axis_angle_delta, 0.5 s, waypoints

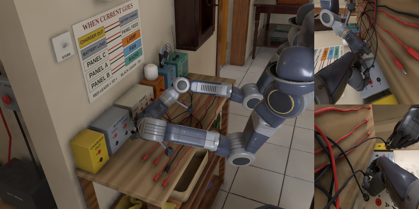R 627 61 25, 66 0 -75, 0 100 0, 2, tips 18 34 107, 18 57 108, 7 45 63, -10 44 55, -22 42 51. L 595 197 86, 78 4 -62, -5 100 0, 1, tips 18 -36 107, 19 -58 108, 6 -45 62, -10 -43 55, -22 -42 50. Base. Camera 61 919 757, 43 -74 -52, -88 -46 -7

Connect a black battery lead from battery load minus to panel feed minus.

right position: 0.5 -0.1 -0.5; rotation: -0.08 0.99 -0.10 1.0; gripper: 0.1; thumb: 0.1 0.9 -0.5; index: 0.2 -0.9 -0.5; middle: 0.0 0.1 -0.1; ring: -0.1 0.0 0.0; little: 0.0 0.1 0.0
left position: 0.9 0.2 -1.0; rotation: -0.01 0.23 -0.97 3.6; gripper: 0.0; thumb: 0.0 -0.9 -0.5; index: 0.2 1.0 -0.6; middle: 0.0 -0.1 -0.1; ring: 0.0 0.0 0.0; little: 0.0 0.0 0.0
base: 0.0 0.0 0.0
